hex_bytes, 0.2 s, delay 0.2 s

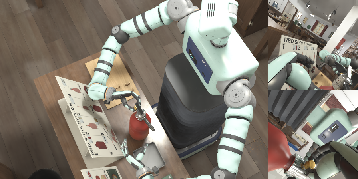R 33 1419 539, 57 0 -82, 79 -27 55, 14, tips 11 27 104, 18 54 105, 3 52 105. L 34 1419 378, 18 17 97, 98 0 -18, 78, tips 12 6 104, 18 -85 105, 3 -84 106. Base. Camera 1677, 2 91 40, 100 -2 0

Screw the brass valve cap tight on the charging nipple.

7F880E8007FC801D05FE88057F18008047EE7FA80080080080080080080080080007B800800800800800800800800800800800800
